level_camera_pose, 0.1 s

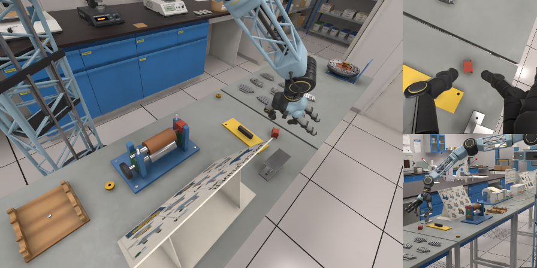R 388 507 615, 27 89 36, 89 -10 -44, 46, tips 0 -36 176, 30 124 157, 0 34 178, -30 125 157. Camera 626, 7 71 70, 100 -9 0
R597627404527589536589490456046t500500500i500500500m500500500r500500500

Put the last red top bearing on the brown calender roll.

R599629403526590536590490458046i500500501
